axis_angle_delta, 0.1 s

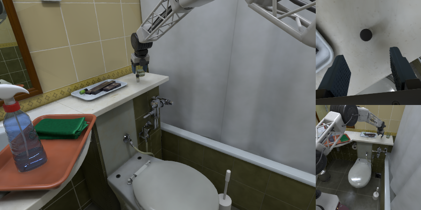R 484 1085 931, 16 34 -92, 90 -44 -1, 60. Camera -345 309 1240, 71 55 -44, 60 -80 -4

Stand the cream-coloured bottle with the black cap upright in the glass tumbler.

position: 0.0 0.1 0.3; rotation: -0.91 0.41 -0.06 2.0
